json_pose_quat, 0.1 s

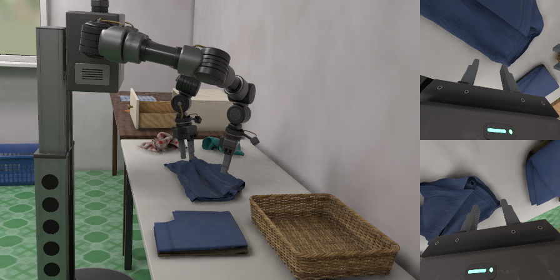R 525 -192 135, -18 -1 -98, -31 -95 6, 48. L 395 -63 140, 15 -14 -98, 49 -85 19, 48. Base. Camera 246 -1867 666, 12 96 -24, 99 -11 6
{"right": {"position": [0.525, -0.192, 0.135], "rotation": [0.019, 0.984, -0.157, -0.086], "gripper": 0.048}, "left": {"position": [0.395, -0.063, 0.140], "rotation": [0.087, 0.959, 0.263, 0.054], "gripper": 0.048}, "base": [0.000, 0.000, 0.000]}

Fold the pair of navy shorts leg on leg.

{"right": {"position": [0.512, -0.195, 0.144], "rotation": [0.018, 0.973, -0.218, -0.074]}, "left": {"position": [0.380, -0.020, 0.151], "rotation": [0.073, 0.943, 0.323, 0.035]}}
